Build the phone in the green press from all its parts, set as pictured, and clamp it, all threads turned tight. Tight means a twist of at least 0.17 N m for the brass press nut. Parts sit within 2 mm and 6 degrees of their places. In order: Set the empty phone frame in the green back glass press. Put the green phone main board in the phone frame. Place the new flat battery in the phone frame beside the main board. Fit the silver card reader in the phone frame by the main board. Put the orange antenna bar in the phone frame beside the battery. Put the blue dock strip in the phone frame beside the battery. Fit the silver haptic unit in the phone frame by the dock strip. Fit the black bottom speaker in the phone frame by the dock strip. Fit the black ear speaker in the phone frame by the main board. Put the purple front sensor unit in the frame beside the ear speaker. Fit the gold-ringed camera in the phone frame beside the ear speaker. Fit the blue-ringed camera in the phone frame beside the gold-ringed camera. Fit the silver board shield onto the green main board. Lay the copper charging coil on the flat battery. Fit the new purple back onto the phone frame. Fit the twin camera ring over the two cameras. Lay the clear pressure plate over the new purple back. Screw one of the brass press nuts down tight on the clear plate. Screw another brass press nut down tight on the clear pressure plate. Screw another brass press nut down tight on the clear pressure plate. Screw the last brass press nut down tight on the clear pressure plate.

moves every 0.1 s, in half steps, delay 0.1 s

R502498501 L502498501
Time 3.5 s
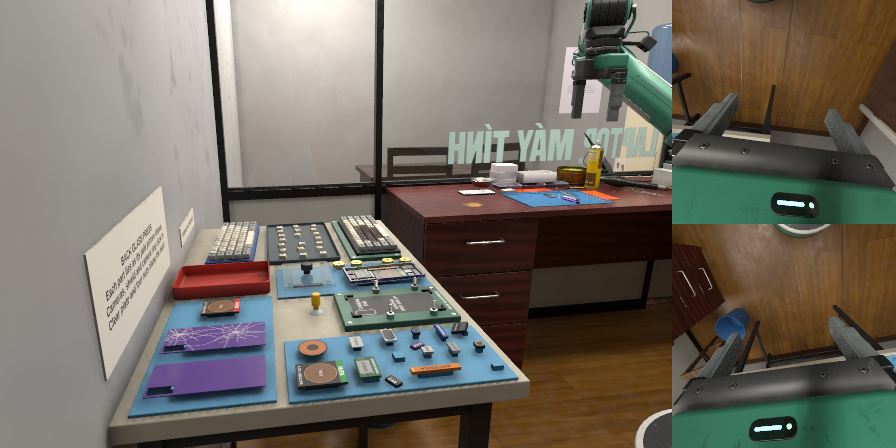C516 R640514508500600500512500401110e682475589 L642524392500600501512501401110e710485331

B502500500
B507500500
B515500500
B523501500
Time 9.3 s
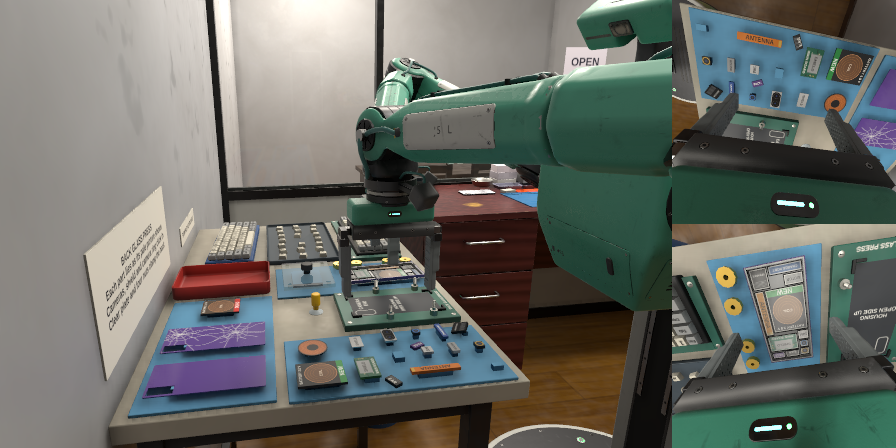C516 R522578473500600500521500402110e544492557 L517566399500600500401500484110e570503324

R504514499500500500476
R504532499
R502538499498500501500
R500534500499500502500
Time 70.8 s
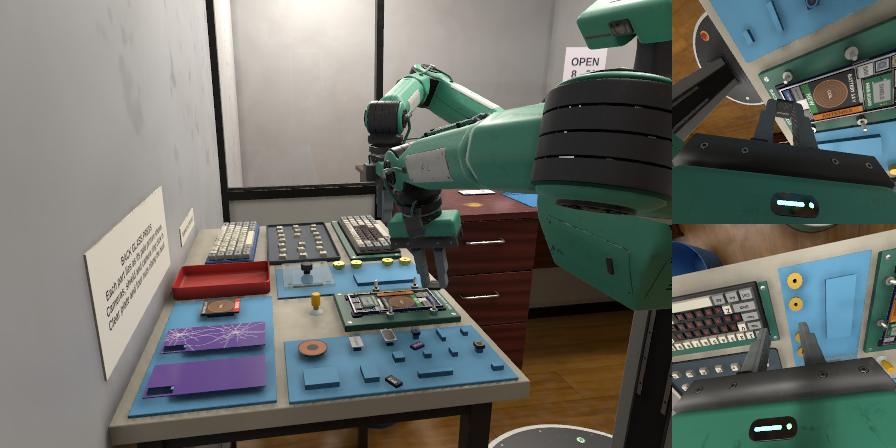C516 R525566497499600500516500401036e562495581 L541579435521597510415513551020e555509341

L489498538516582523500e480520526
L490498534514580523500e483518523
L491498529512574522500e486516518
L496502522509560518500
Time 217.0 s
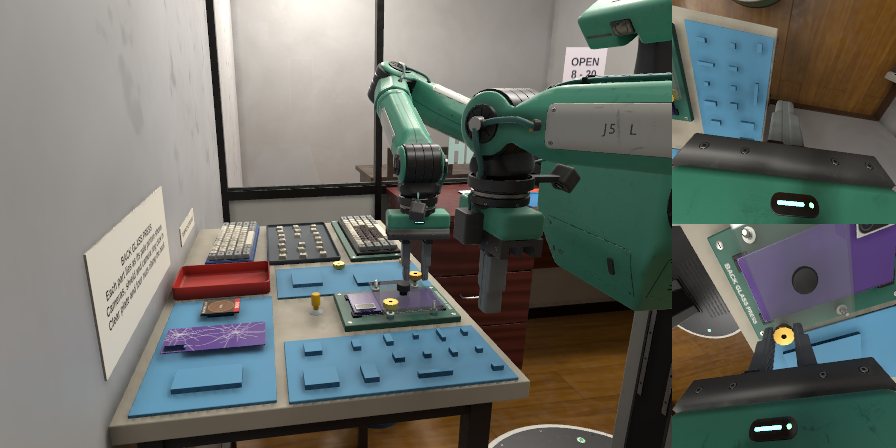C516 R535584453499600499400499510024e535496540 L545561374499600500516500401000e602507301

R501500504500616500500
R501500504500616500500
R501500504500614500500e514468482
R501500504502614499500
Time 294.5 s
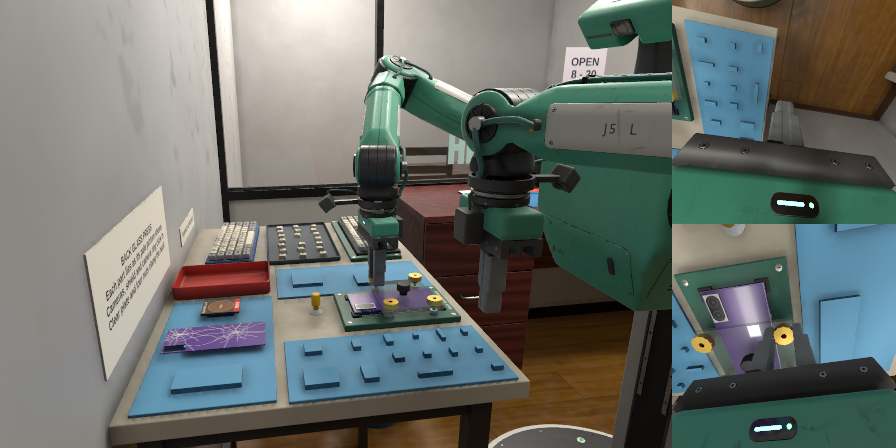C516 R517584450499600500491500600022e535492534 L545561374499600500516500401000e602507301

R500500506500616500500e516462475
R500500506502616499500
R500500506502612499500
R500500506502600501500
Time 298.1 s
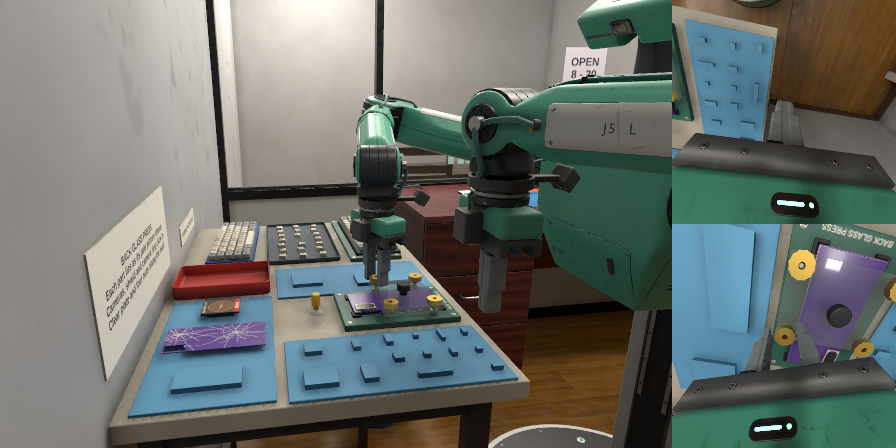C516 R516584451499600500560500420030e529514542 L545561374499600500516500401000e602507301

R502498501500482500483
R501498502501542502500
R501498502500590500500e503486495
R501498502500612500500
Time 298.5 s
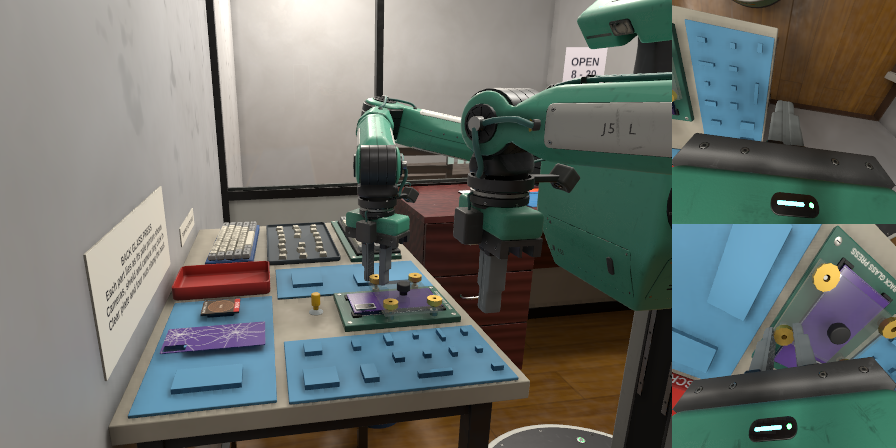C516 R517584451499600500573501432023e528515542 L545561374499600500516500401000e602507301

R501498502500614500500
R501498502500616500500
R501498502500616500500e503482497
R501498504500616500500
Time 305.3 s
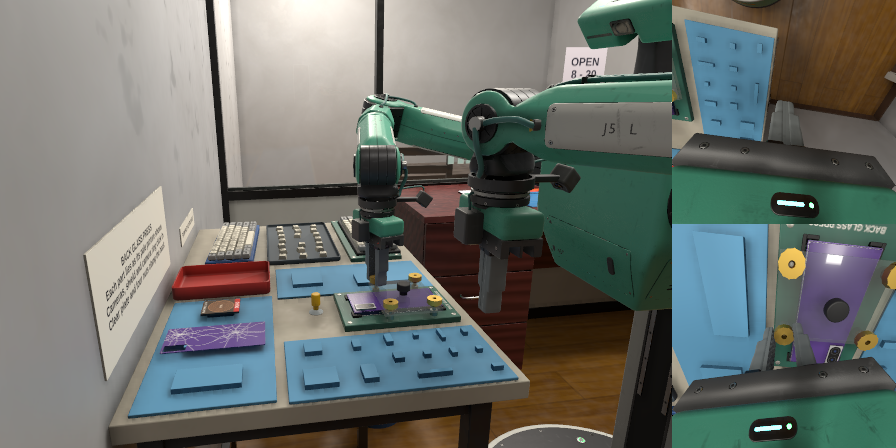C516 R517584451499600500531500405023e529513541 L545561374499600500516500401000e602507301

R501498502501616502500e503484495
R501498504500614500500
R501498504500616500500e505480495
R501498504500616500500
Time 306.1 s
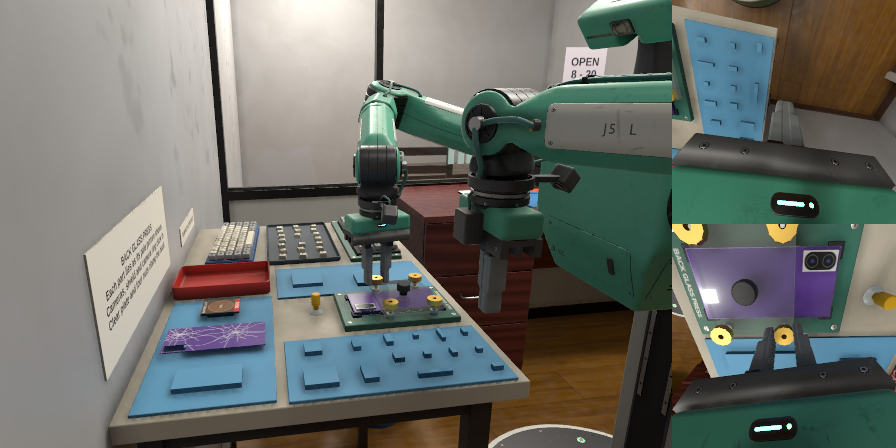C516 R516584450499600500402499478022e531505539 L545561374499600500516500401000e602507301

R502498506500616500500
R502498506500614500500e509470487
R502498506502616499500
R503498505502616499500
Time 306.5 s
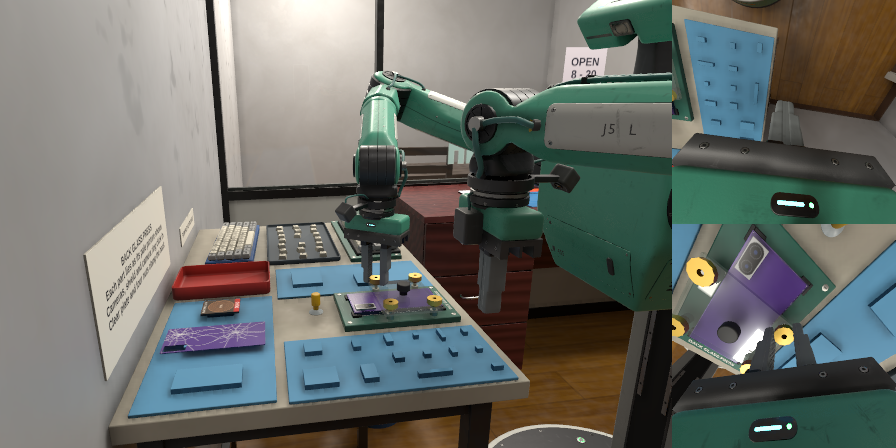C516 R516584450499600499418499558022e532500537 L545561374499600500516500401000e602507301

R503498505502616499500
R503498505500616500500
R503498505500616500500e512468482
R503498505500614500500
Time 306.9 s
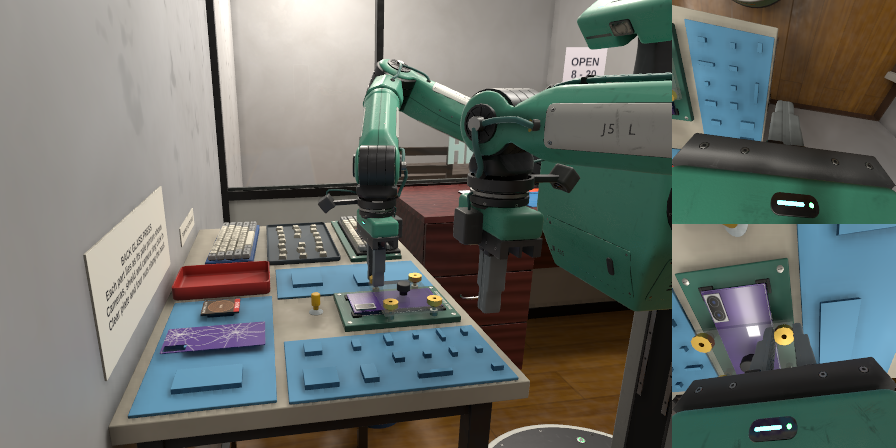C516 R516584450499600500489500599022e534494535 L545561374499600500516500401000e602507301

R503498505500614500500
R503498505500614500500
R503498505500608500500e516466475
R503498505499596498500
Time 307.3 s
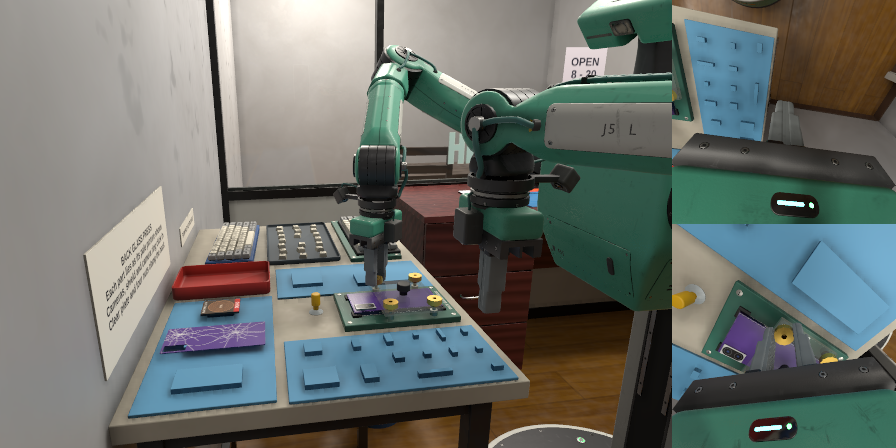C516 R516584450498600500566501575022e537487531 L545561374499600500516500401000e602507301

R503498503500560500500
R501498504502516499510
R503498503502458499508
R503498503500410500500
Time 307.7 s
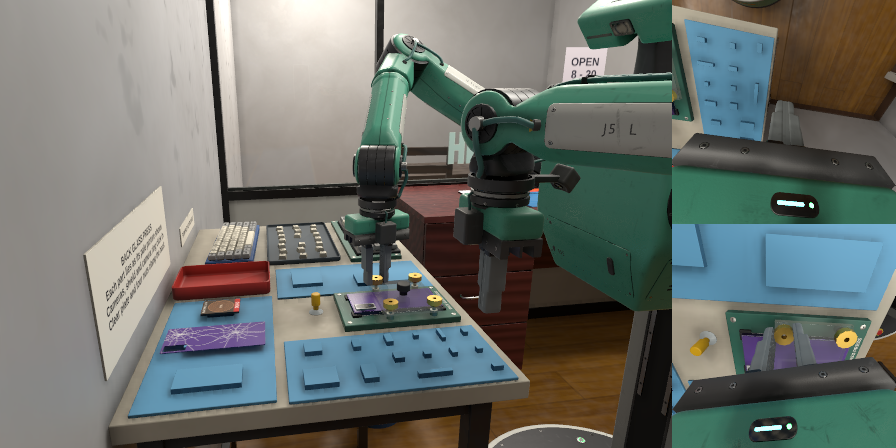C516 R516584451499600500592501540024e539482528 L545561374499600500516500401000e602507301

R502500501500388500500
R501500502500384500500e482536519
R501498502500386500500
R502498501500386500500
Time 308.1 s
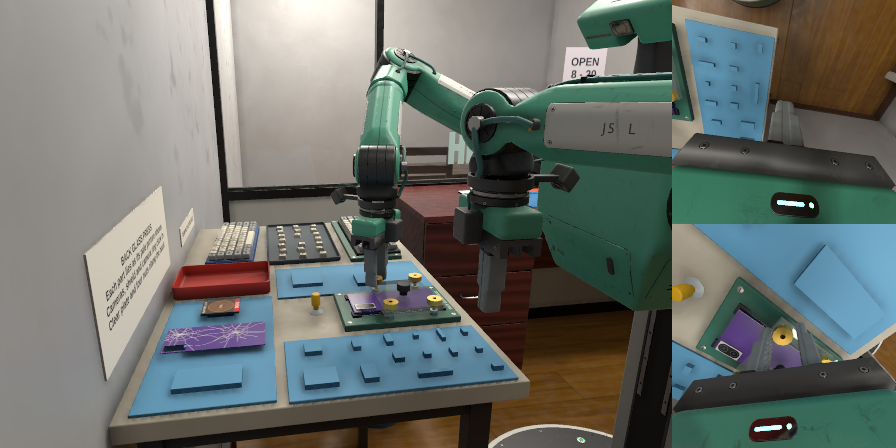C516 R516585451499600500542500591030e536489532 L545561374499600500516500401000e602507301

R502498501500386500500
R502498501500384500500e489530511
R501498502500384500500
R502498501500386500500
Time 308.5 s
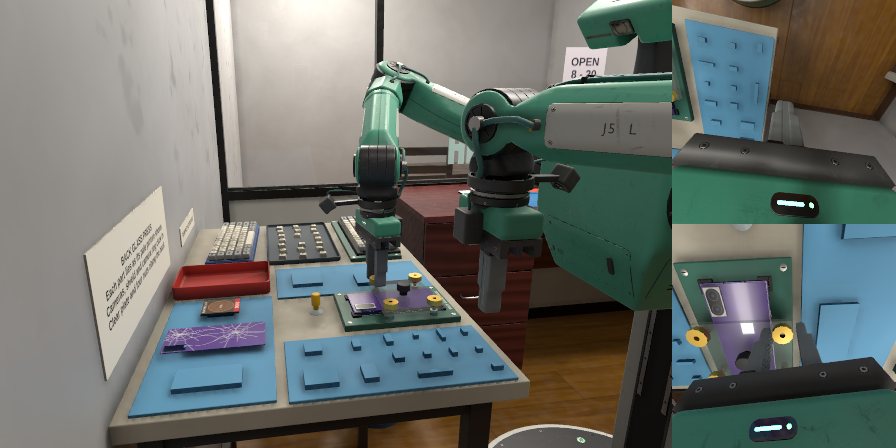C516 R516584451499600500461499592030e533496536 L545561374499600500516500401000e602507301

R502500501500386500500e490528509
R502500501500386500500
R500498500500384500500
R501498502500384500500e493524506
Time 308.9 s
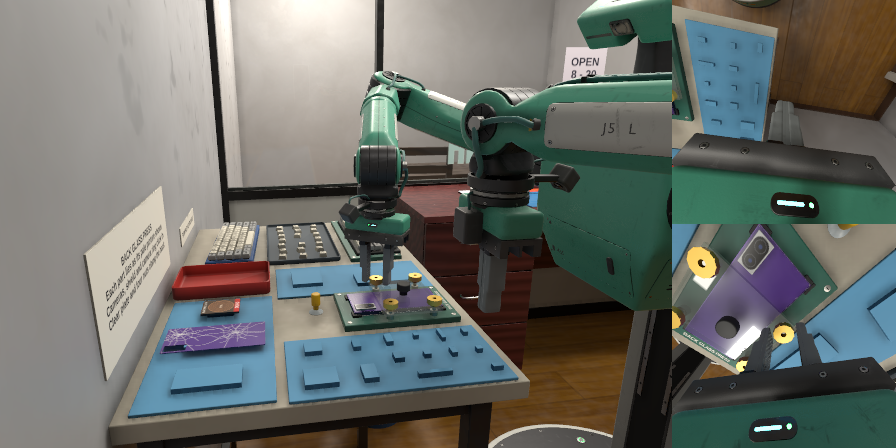C516 R516584451499600500406499533030e532502538 L545561374499600500516500401000e602507301

R502498501500386500500
R502498501500384500500
R502500501500386500500e493524506
R501498502500384500500
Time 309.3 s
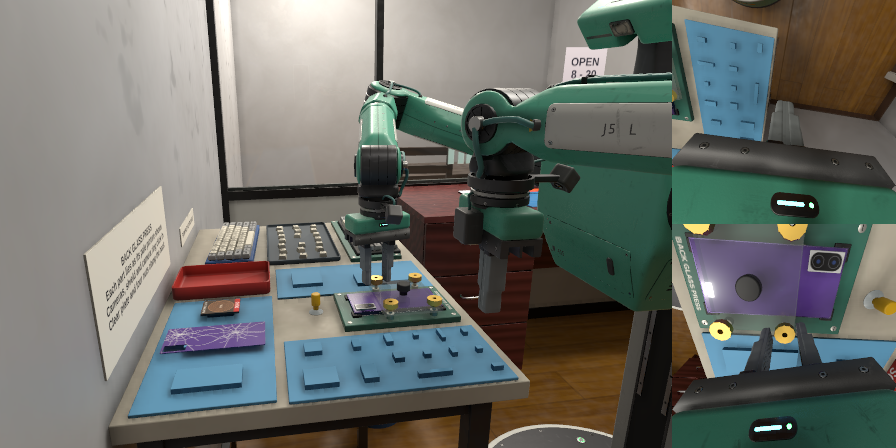C516 R517584451499600500412499452030e530507540 L545561374499600500516500401000e602507301

R502498501500386500500e495520503
R500498500500386500500
R502500501500384500500e496516501
R501500502500386500500
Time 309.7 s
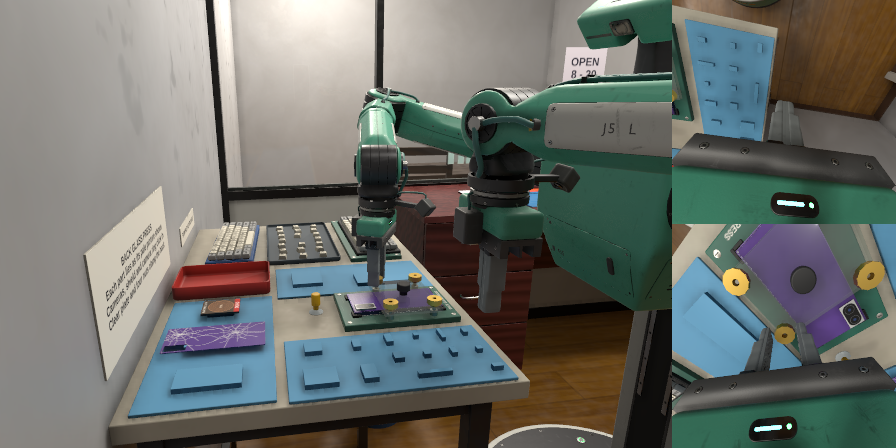C516 R516584451499600500477500403030e529511541 L545561374499600500516500401000e602507301

R502498501500386500500
R502498501500384500500
R502498501500384500500e496516501
R501498502500394500500
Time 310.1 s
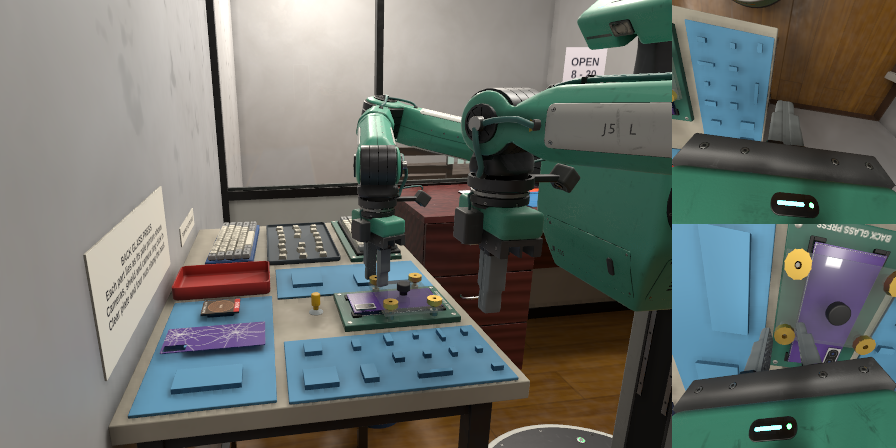C516 R516584451499600500557500418030e529515542 L545561374499600500516500401000e602507301

R501498502501432502500
R502500501501480502488
R502498501500542500500
R501498502500590500500e502484493
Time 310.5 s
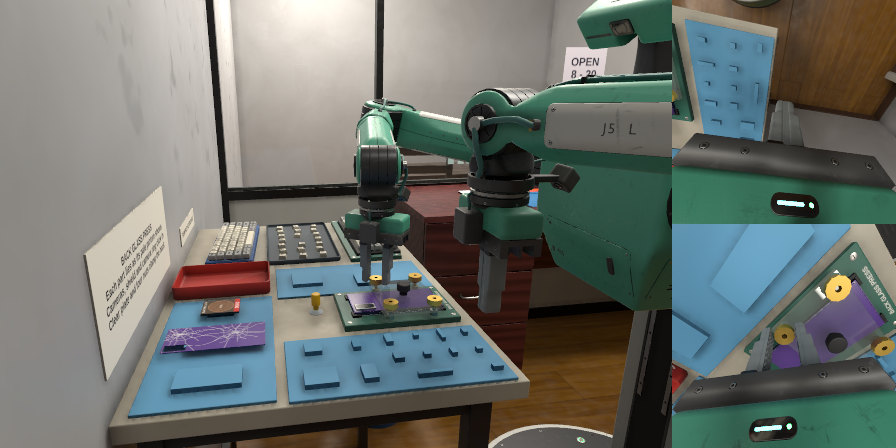C516 R516584451499600500589501454023e528517542 L545561374499600500516500401000e602507301

R501498502500612500500
R501498502500616500494
R501498502500614500500e503484495
R501498502500614500500
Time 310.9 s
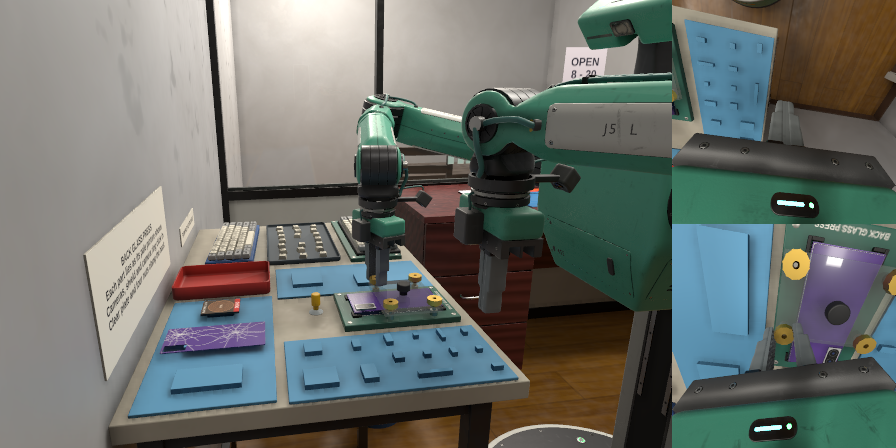C516 R517584451499600500536501407023e529514541 L545561374499600500516500401000e602507301

R501498502500616500500
R501498504498616501500e504484499
R501498504498614501500
R501498504500614500500e505480495
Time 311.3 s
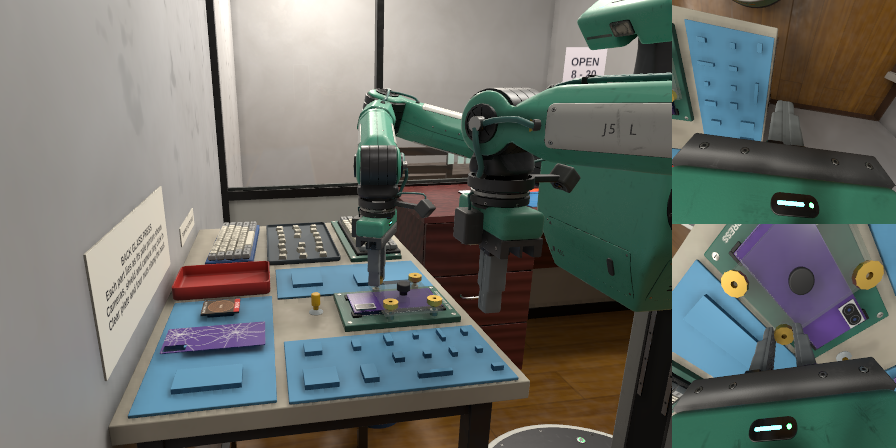C516 R517584450499600500455500410022e529510540 L545561374499600500516500401000e602507301

R501498504500616500500
R501498504500616500500
R502498506500616500500e506476492
R502498506500616500500
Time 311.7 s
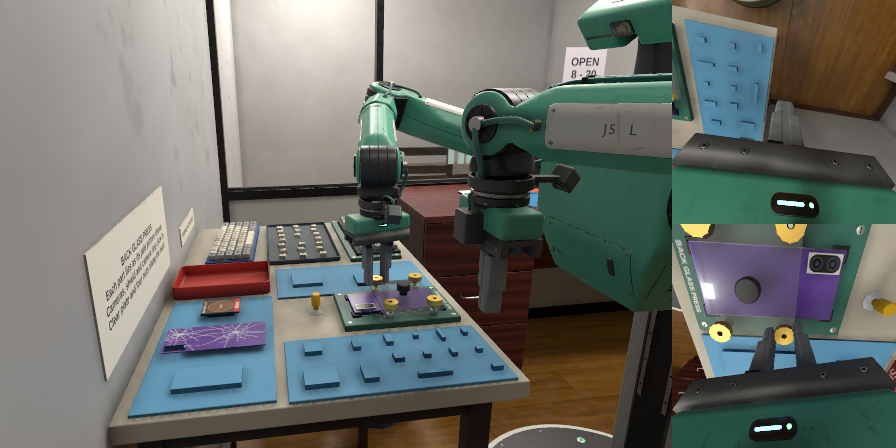C516 R516584450499600500404499472022e530506539 L545561374499600500516500401000e602507301

R502498506500616500500
R502498506500616500500e506478490
R502498506500616500500
R503498505500616500500e509472487
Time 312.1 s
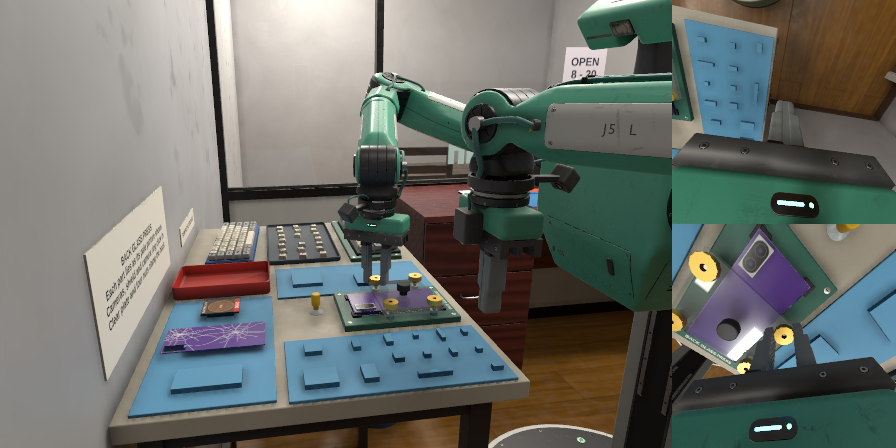C516 R516584450499600500415499553022e532501538 L545561374499600500516500401000e602507301

R503498505500614500500
R503498505500616500500
R503498505499616498500e510470483
R503498505499616498500
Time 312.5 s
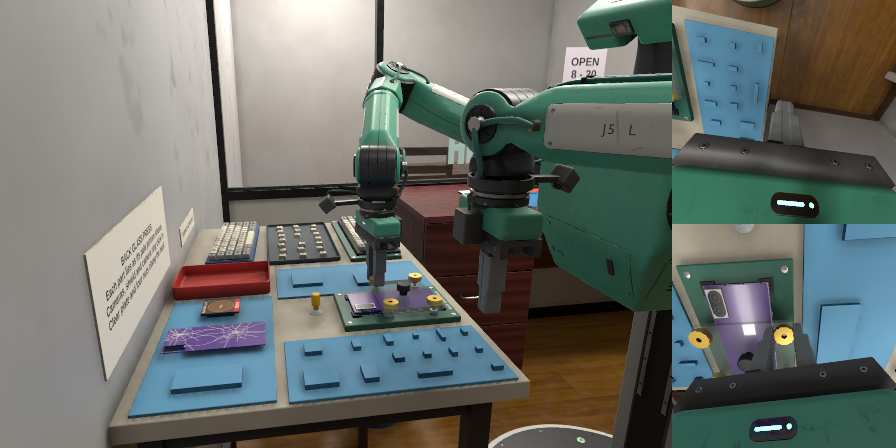C516 R516584450498600500482500598022e534495535 L545561374499600500516500401000e602507301

R503498505500616500500
R503498505500608500500
R503498505502570499500
R502498506502528499500
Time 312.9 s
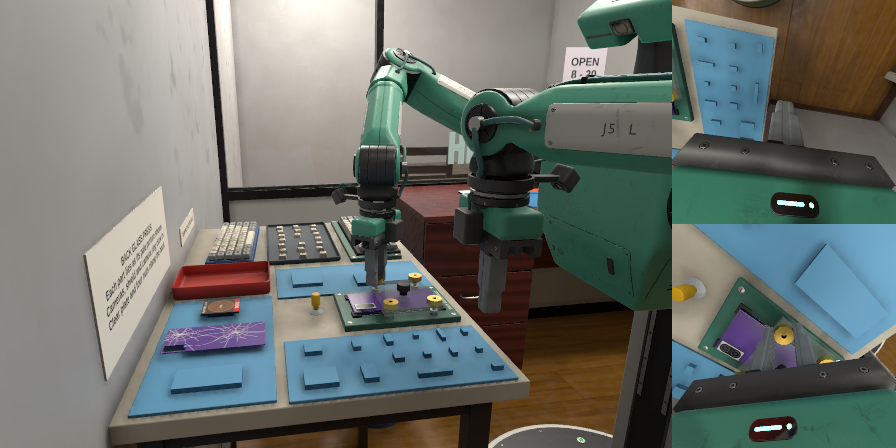C516 R516584450498600499559501580023e536488532 L545561374499600500516500401000e602507301

hold
hold
R503498503500526500500
R503498503500546500500
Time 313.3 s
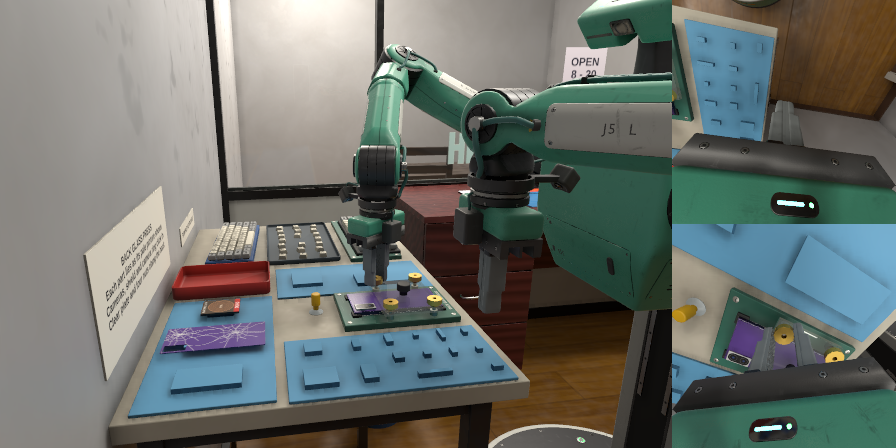C516 R516584450499600500569501573024e537487531 L545561374499600500516500401000e602507301

R503498503500536500500
hold
hold
R501498504499540498500e507486488
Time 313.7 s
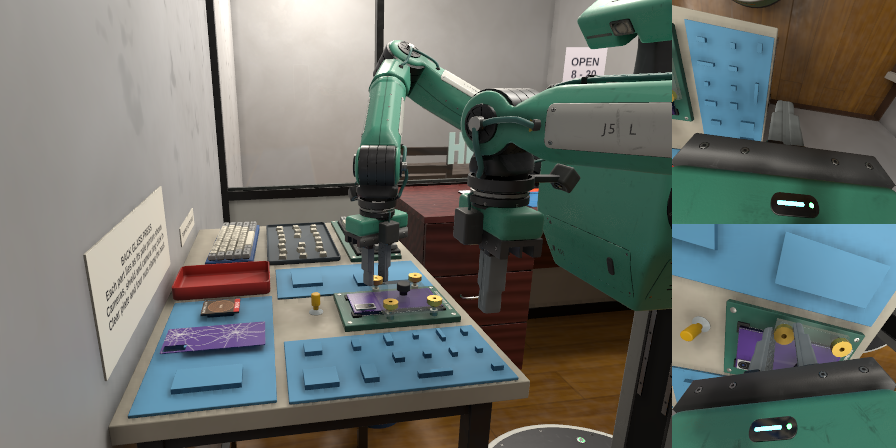C516 R516584450498600500583501556024e538485530 L545561374499600500516500401000e602507301

R501498504500572500500
R503498503500556500500
R502498501500522500500
hold
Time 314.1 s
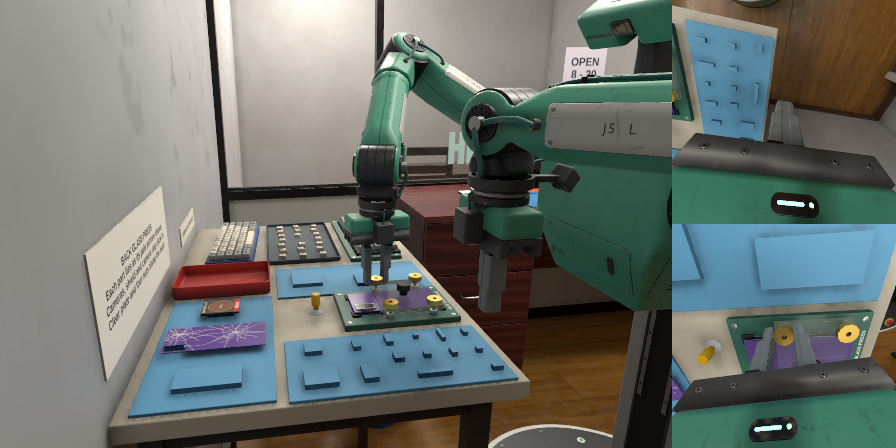C516 R516584451499600500597501526023e540481527 L545561374499600500516500401000e602507301

hold
R503498503500500500510
R503498503500500500508
R501496502
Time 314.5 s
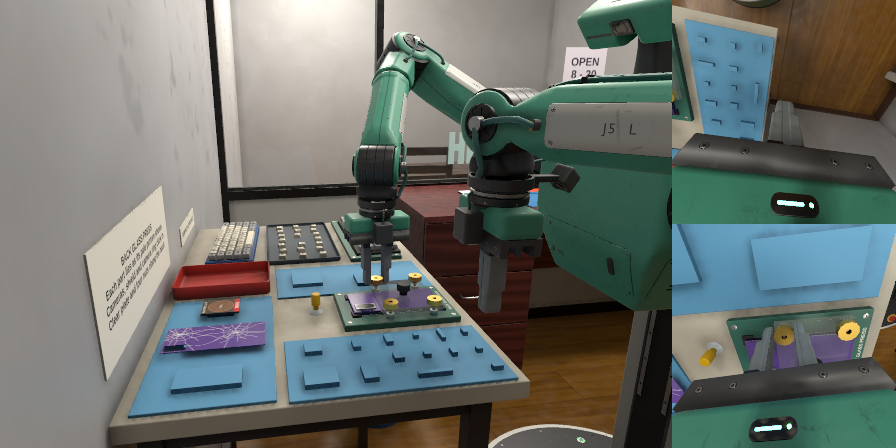C516 R516584451499600500597501524032e540481527 L545561374499600500516500401000e602507301

R501490502
R501482502
R502478501
R503476503
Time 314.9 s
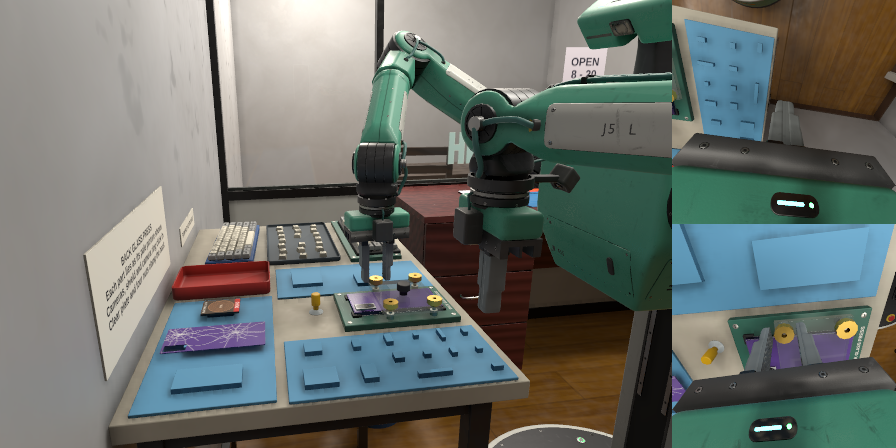C516 R516583451499600500597501524030e540481528 L545561374499600500516500401000e602507301

R503472510
R502464522
R503458541
R502454555500500500540
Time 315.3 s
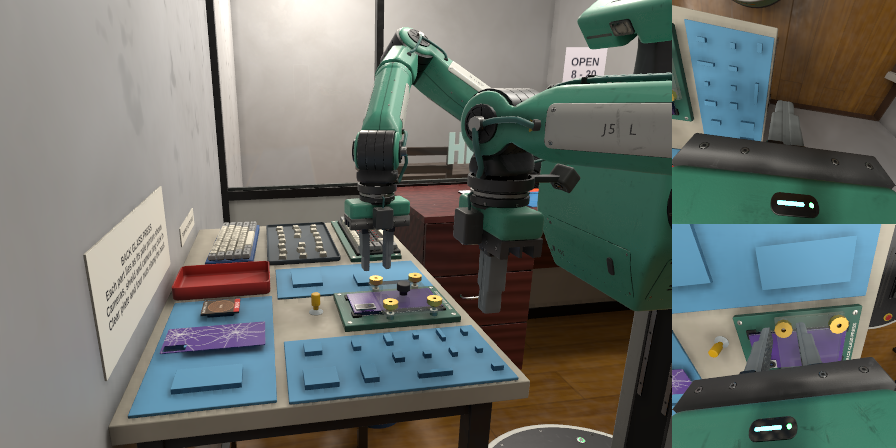C516 R517577453499600500597501524030e543478531 L545561374499600500516500401000e602507301

R502454564500500500540
R503456565500500500540
R503456565500500500540
R504458561500500500538
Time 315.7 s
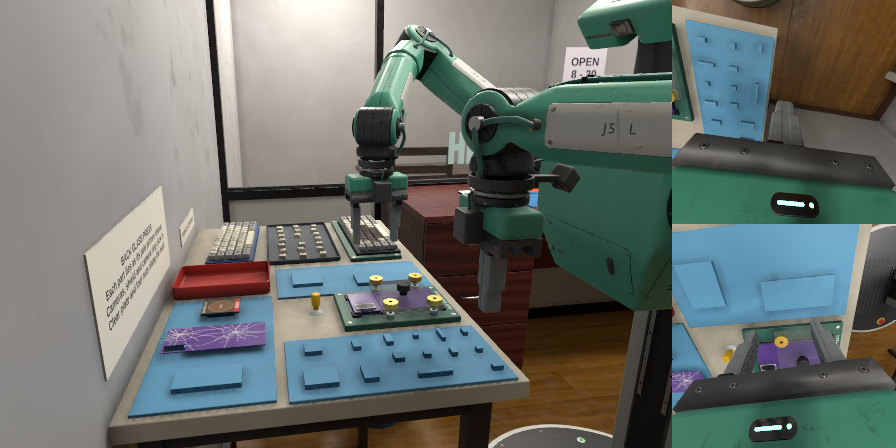C516 R517567465499600500597501524072e549475544 L545561374499600500516500401000e602507301

R503466549
R502478532
R502488516
R502494506
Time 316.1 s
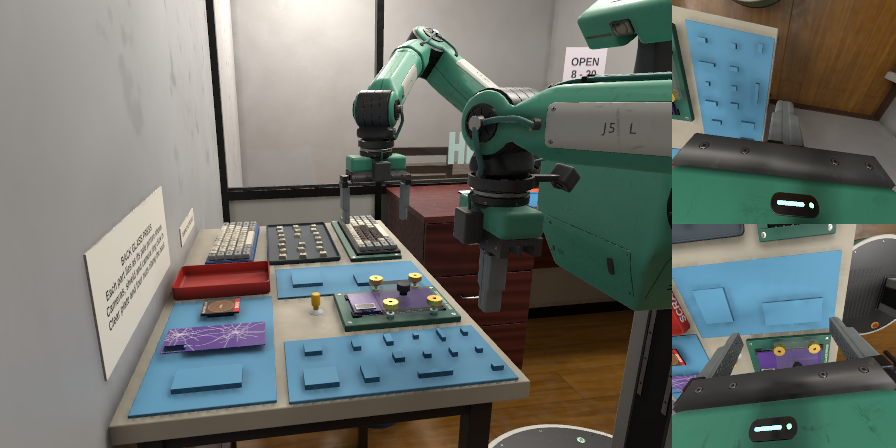C516 R518561475499600500597501524110e556475555 L545561374499600500516500401000e602507301

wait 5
R502500499
hold
hold
hold
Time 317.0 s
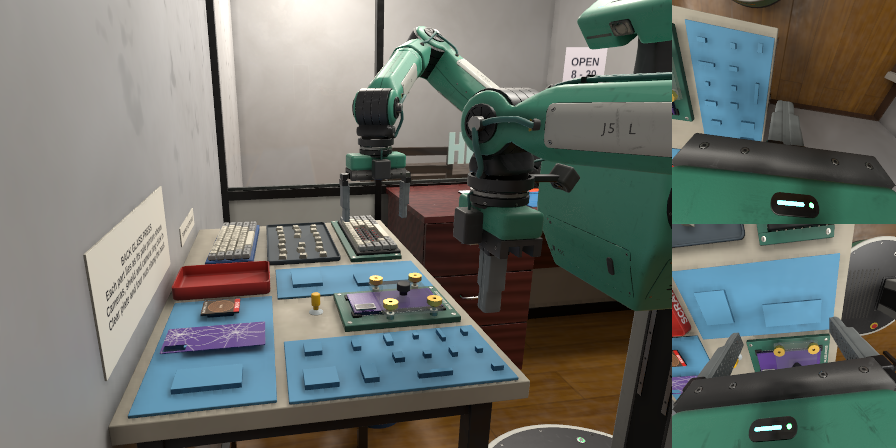C516 R518560476499600500597501524110e556475555 L545561374499600500516500401000e602507301

L502498501500500500540
L502498501500500500540
L502498501500500500540
L501498502500500500540
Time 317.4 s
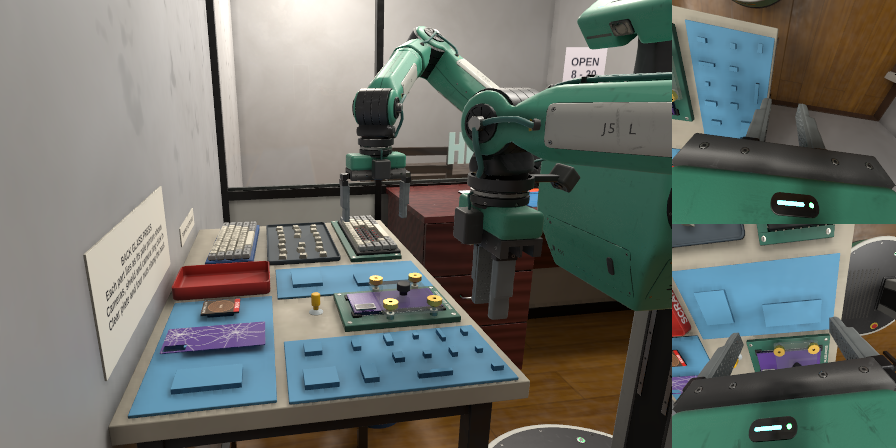C516 R518560476499600500597501524110e556475555 L545561374499600500516500401043e602507301

L501498502500500500540
L502498501500500500539
hold
hold
